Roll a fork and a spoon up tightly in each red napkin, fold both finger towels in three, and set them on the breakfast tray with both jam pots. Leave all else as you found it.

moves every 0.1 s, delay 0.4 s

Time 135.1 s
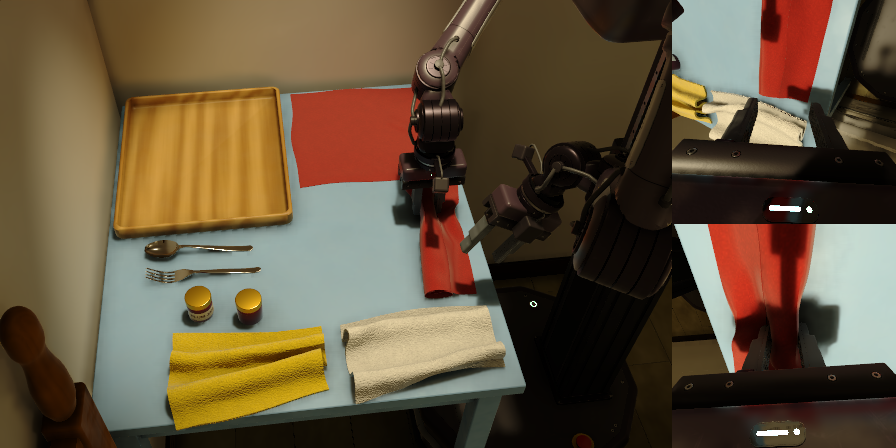C549 R542759484500600500401500488029e580665553 L559740443450587495586550510058e577653375

hold
R500500500500500501497
R501499500502499502497
hold
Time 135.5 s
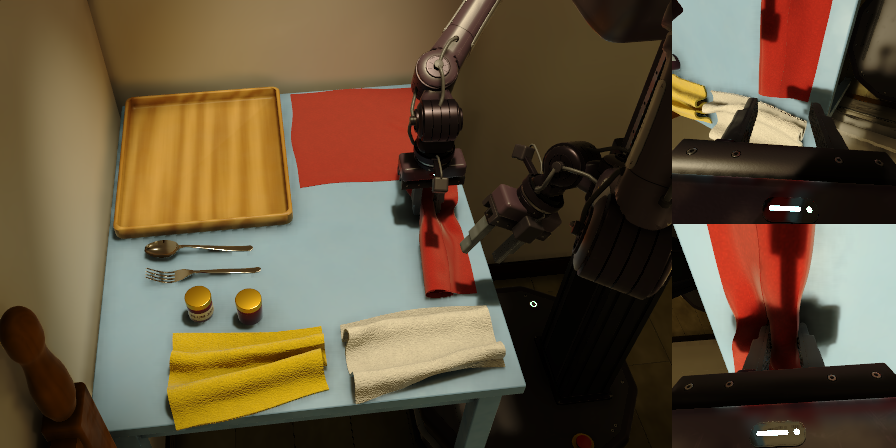C549 R542759484500600500401500488027e580665553 L559740443450587495586550510058e577653375

hold
hold
hold
R500500500500500500497
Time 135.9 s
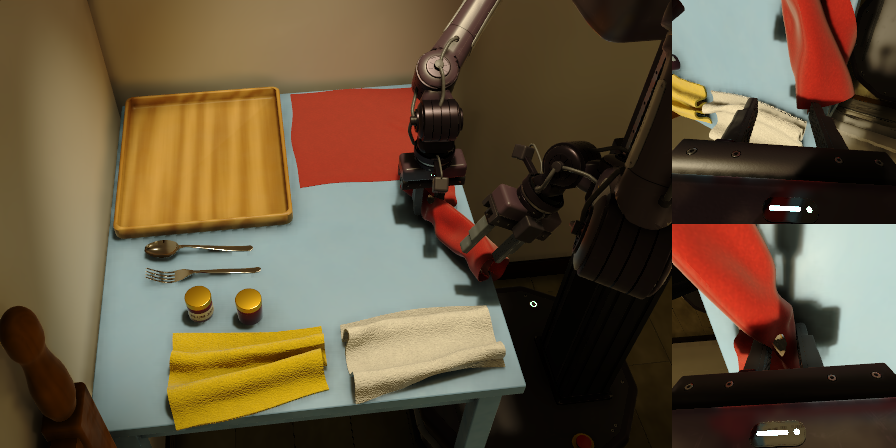C549 R543759484500600500401500489026e580665553 L559740443450587495586550510058e577653375

hold
R501499500500500500497
hold
R501500501500500500497
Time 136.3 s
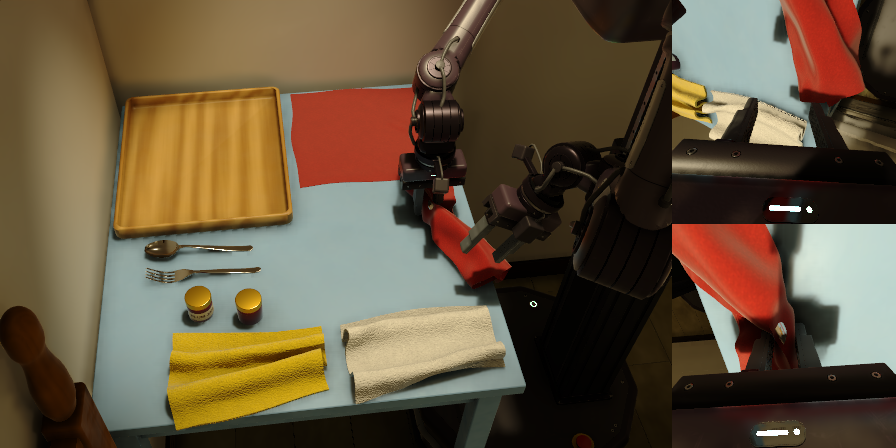C549 R542759484500600500401500489023e580665553 L559740443450587495586550510058e577653375

hold
R501500501500500500497
hold
hold
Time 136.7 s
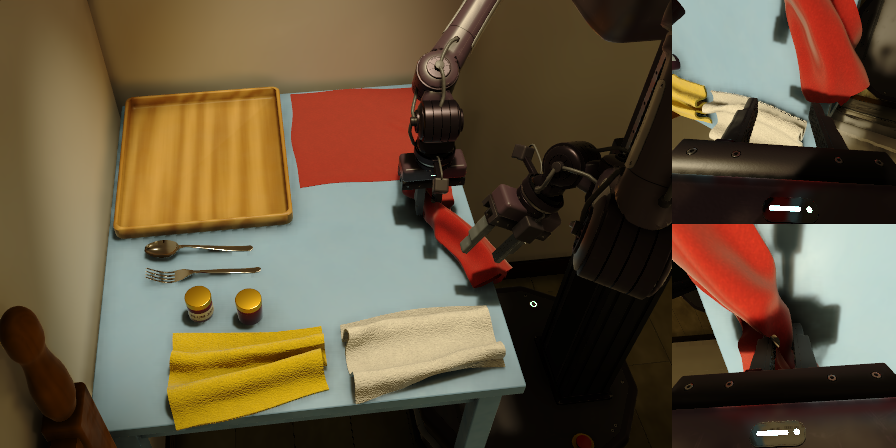C549 R542759484500600500401500488017e580665553 L559740443450587495586550510058e577653375

hold
hold
hold
R499495500500502500500 L502498499500500502500e502502503
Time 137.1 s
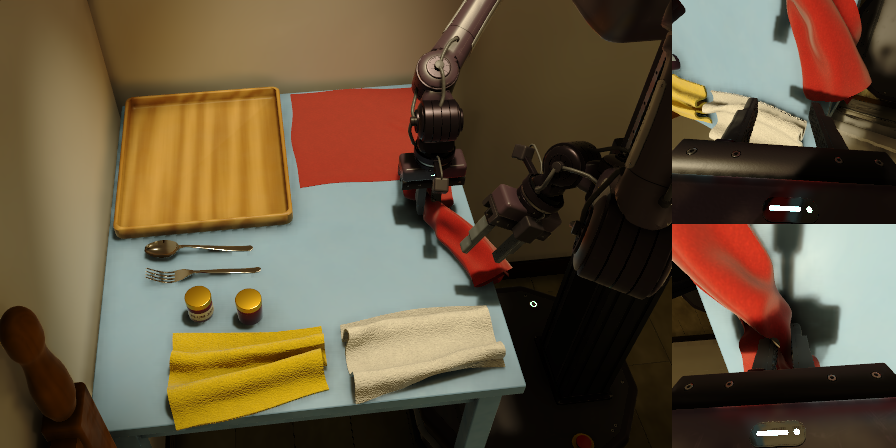C549 R542759484500600500401500488014e580665553 L559740443450587495586550510058e577653375

R497489499500504500500 L504497497499500503500e504504505
R496483499500506500500 L506497496499500504500e505506506
R495479499500507500500 L507496496500500506500e510507506
R492478499500508501497 L507495498501500507500e534509499
R490479499500508500500 L507495493499500507500e555507492
R489480499500508500500 L507495488498499507500e545503493
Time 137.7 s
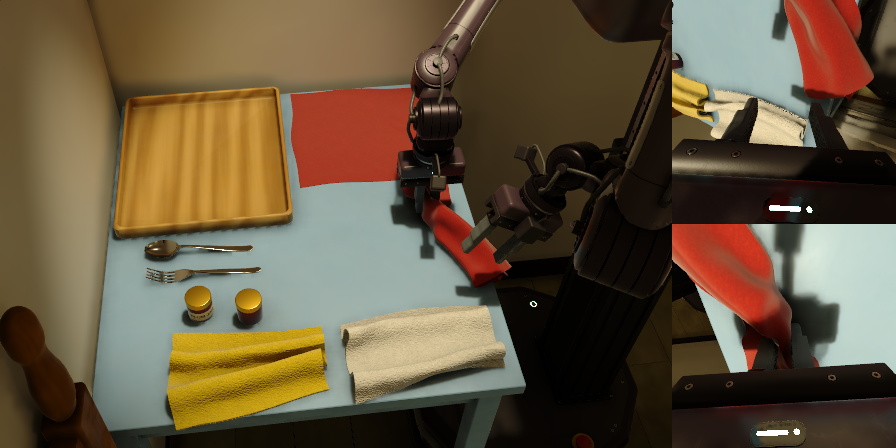C549 R542757484500600500400500491014e581665553 L560740442449586494585552510058e578654376

R488481498500508500500 L506494489498500507500e525501498
R485482498500508500497 L505494492499500507500e522500499
R483482498500508500500 L506495493499500507500e528498498
R484483499501508500500 L507495492499500507500e528497498
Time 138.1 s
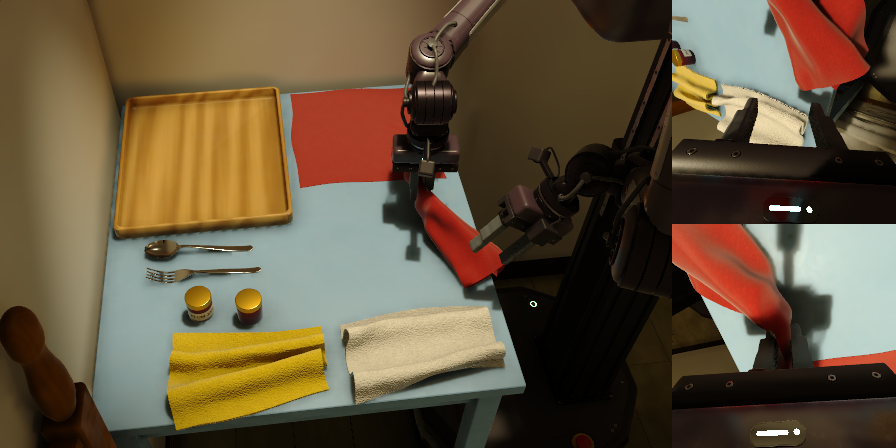C549 R538748483500600500400500503013e586666550 L562738440441581494580559510058e591657376

R483483499501508501497 L508495492499500507500e525497499
R482484498500507501500 L507494493499500507500e523497500
R481486498500506500500 L506495494499500507500e520496500
R484489498500505500500 L505496495500500506500e515497500
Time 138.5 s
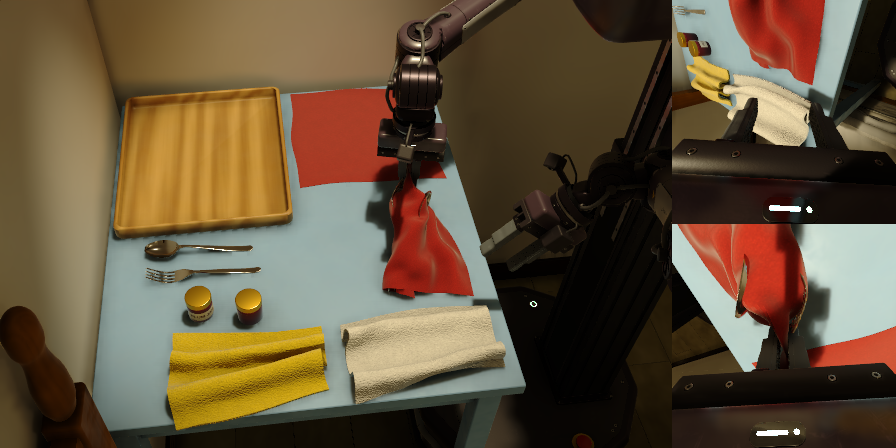C549 R531740482500600500401500515008e590668543 L565736436433574492574567509058e603657375

R488492499500504500500 L504497496500500504500e511498500
R494495500500502500508
hold
L501499501
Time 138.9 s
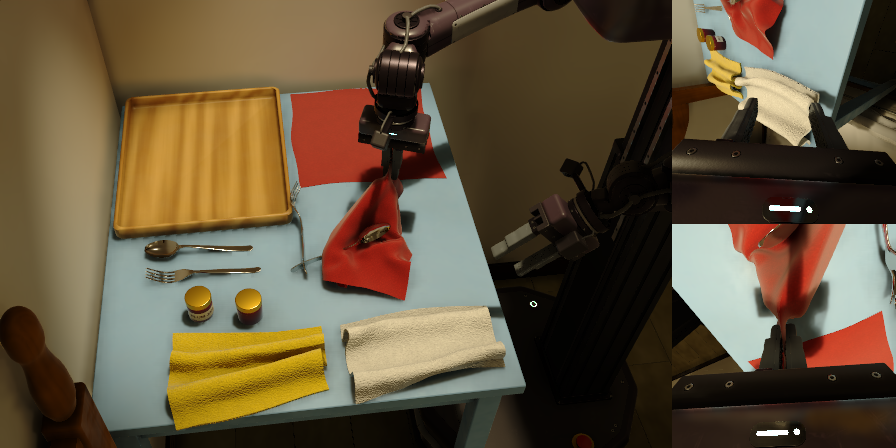C549 R523733482500600500403500526004e590669534 L567733433426567491566574508058e613655374

hold
hold
hold
hold
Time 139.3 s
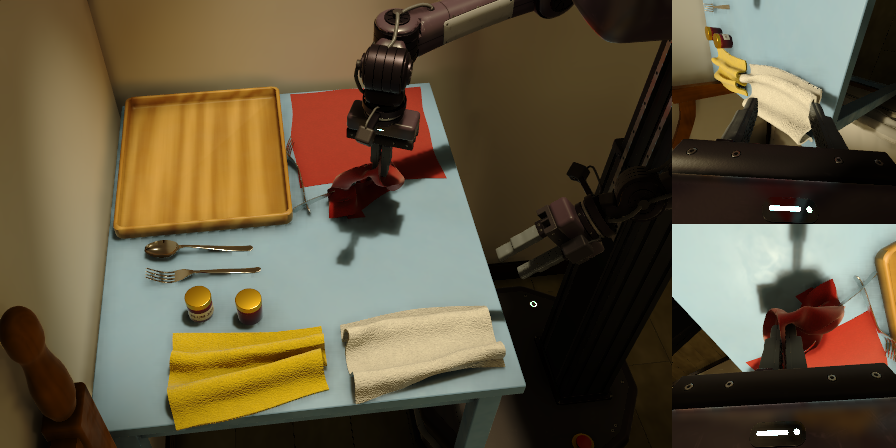C549 R520731481500600500404500529004e589670530 L568733431424564491564577508058e616655374

hold
hold
R500500501
R500500502 L500500502
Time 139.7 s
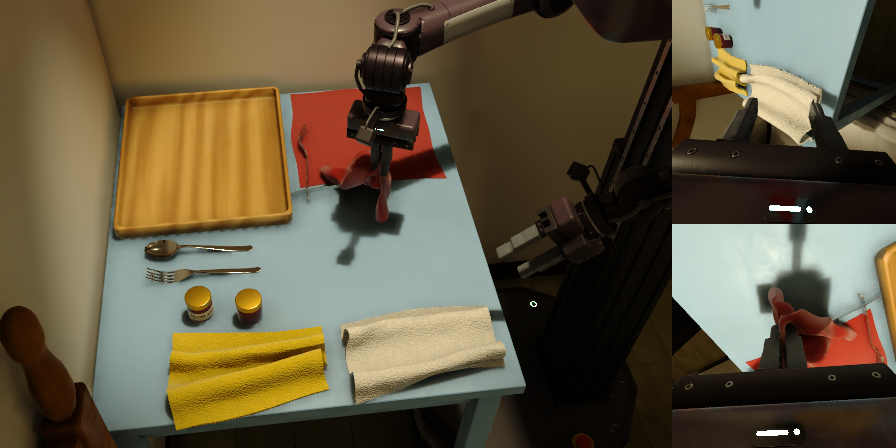C549 R520731481500600500404500529004e589670530 L568733431424564491564577508058e616655374

hold
hold
hold
hold
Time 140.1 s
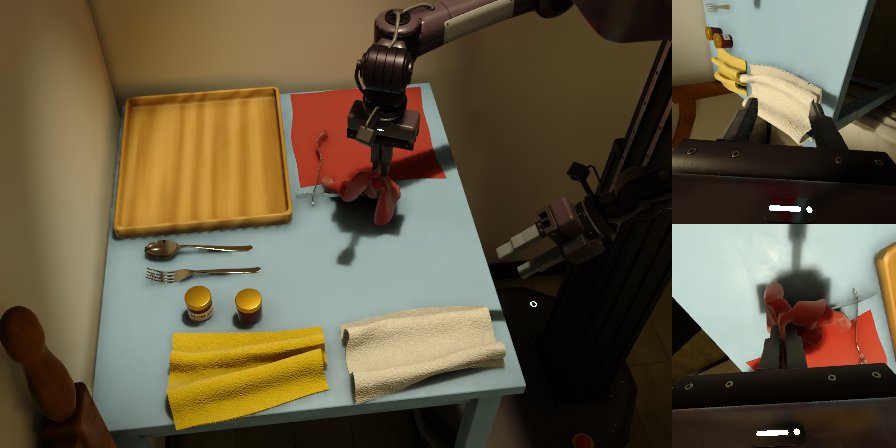C549 R520731481500600500404500529004e589670530 L568733431424564491564577508058e616655374

hold
hold
hold
hold
